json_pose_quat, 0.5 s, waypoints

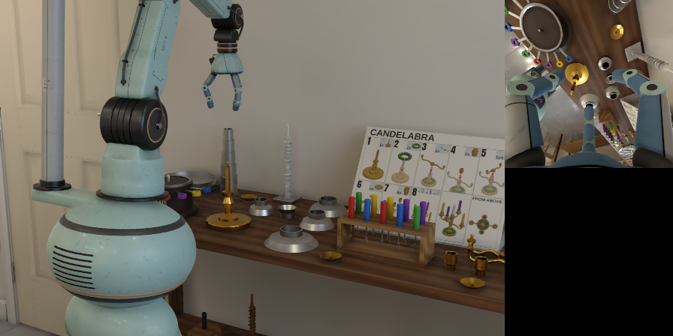R 476 67 328, -1 0 -100, 53 -85 -1, 79, tips 0 -48 146, 41 23 147, -41 24 146. Base. Camera -1218 -1047 626, 83 50 -24, 52 -85 0
{"arm": {"position": [0.476, 0.067, 0.328], "rotation": [0.003, -0.961, -0.275, 0.003], "gripper": 0.079, "thumb": [0.000, -0.048, 0.146], "index": [0.041, 0.023, 0.147], "middle": [-0.041, 0.024, 0.146]}, "base": [0.000, 0.000, 0.000]}

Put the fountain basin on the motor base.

{"arm": {"position": [0.538, 0.204, 0.197], "rotation": [0.002, -0.860, -0.511, 0.003], "index": [0.041, 0.023, 0.146]}}
